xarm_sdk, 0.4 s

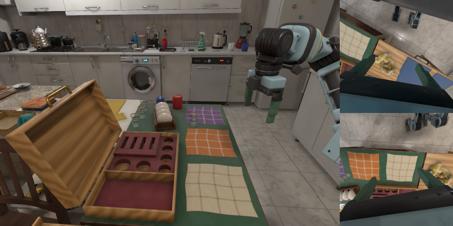R 339 -415 1108, 0 0 -100, 0 100 0, 110. L 360 -56 1137, 0 0 -100, 0 100 0, 110. Base. Camera 725 61 1386, -18 -87 -46, -98 20 -1
right.set_servo_cartesian([339.3, -415.0, 1107.7, -180.0, 0.1, -180.0])
right.set_gripper_position(850)
left.set_servo_cartesian([360.4, -56.0, 1137.1, -179.9, 0.0, -179.9])
left.set_gripper_position(850)
base.move(0.0, 0.0, 0.0)

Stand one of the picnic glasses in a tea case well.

right.set_servo_cartesian([339.6, -415.5, 1107.3, -180.1, 0.1, -180.0])
left.set_servo_cartesian([360.9, -56.7, 1136.9, -180.0, -0.1, -179.9])
base.move(-2.1, -62.5, 2.9)
